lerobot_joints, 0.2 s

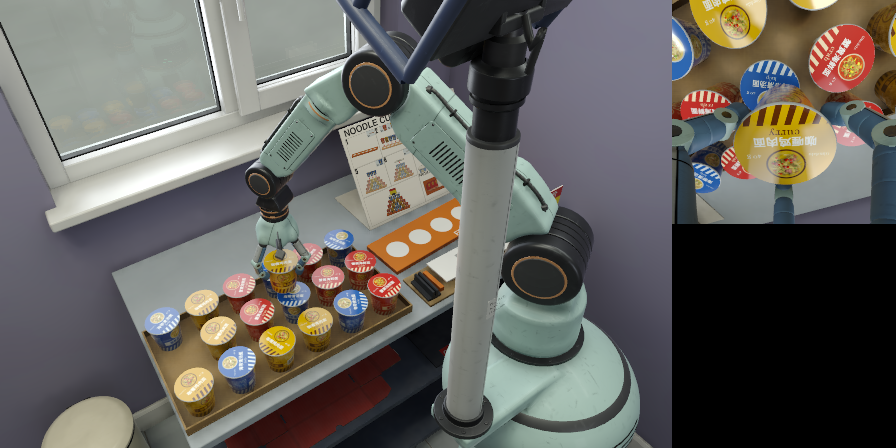R joints -28 41 98 -2 37 -7, 465 247 169, 1 1 -100, 81 59 1, 69, tips 0 -41 147, 37 22 146, -37 21 146. Torso joints 322. Base. Camera -343 583 1014, 65 -39 -65, -55 -84 -4
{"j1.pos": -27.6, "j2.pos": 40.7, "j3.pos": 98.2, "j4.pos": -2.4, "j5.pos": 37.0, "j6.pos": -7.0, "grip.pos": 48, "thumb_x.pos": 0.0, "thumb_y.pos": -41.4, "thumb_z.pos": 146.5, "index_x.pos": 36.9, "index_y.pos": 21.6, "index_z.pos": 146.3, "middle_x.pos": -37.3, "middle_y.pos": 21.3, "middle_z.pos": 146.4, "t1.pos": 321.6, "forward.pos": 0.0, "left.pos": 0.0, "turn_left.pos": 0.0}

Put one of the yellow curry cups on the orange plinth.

{"j1.pos": -21.1, "j2.pos": 38.2, "j3.pos": 103.4, "j4.pos": -2.6, "j5.pos": 34.2, "j6.pos": -15.6, "grip.pos": 38, "thumb_x.pos": 0.0, "thumb_y.pos": -31.8, "thumb_z.pos": 144.9, "index_x.pos": 23.8, "index_y.pos": 14.4, "index_z.pos": 144.0, "middle_x.pos": -24.4, "middle_y.pos": 14.1, "middle_z.pos": 143.7, "t1.pos": 321.6, "forward.pos": -0.1, "left.pos": 0.1, "turn_left.pos": 0.0}
